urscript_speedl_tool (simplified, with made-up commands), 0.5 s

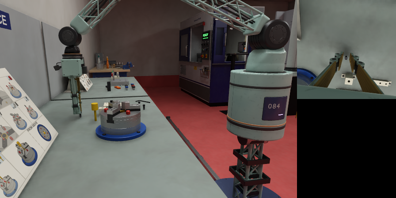R -356 259 961, 0 100 0, -16 0 99, 29. Camera 307, 0 22 98, 100 1 0

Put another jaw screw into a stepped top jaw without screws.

speedl(in_tool([0.000, 0.000, 0.000, 0.00, 0.00, 0.00]), a=5)
rq_move(255)
